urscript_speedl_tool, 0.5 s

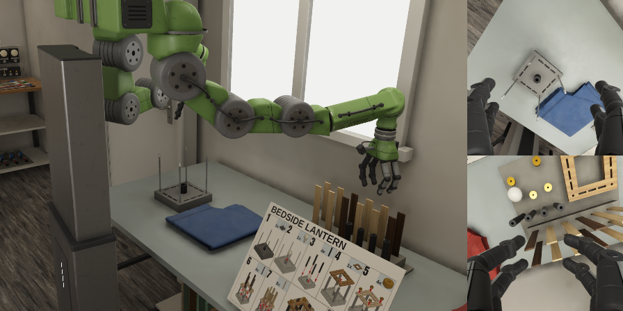R 451 537 1262, 0 100 0, -40 0 92, 50, tips 18 -33 147, 18 33 147, -18 33 147, -18 -33 147. L -135 487 1786, 0 100 -1, 99 0 -14, 126, tips 18 74 147, 18 -74 147, -18 -74 147, -18 74 147. Base. Camera 826, 1 34 94, 100 -4 0

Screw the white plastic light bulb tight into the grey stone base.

speedl(in_tool([0.161, -0.157, 0.065, 0.00, -0.01, -0.04]), a=5) # right
rq_move(153) # right
set_thumb([0.000, 0.000, 0.000]) # right
set_index([0.000, 0.000, 0.000]) # right
set_middle([0.000, 0.000, 0.000]) # right
set_ring([0.000, 0.000, 0.000]) # right
speedl(in_tool([-0.002, 0.001, -0.001, 0.00, 0.00, 0.00]), a=5) # left
rq_move(0) # left
set_thumb([0.000, 0.000, 0.000]) # left
set_index([0.000, 0.000, 0.000]) # left
set_middle([0.000, 0.000, 0.000]) # left
set_ring([0.000, 0.000, 0.000]) # left
set_base([0.000, 0.000, 0.000])
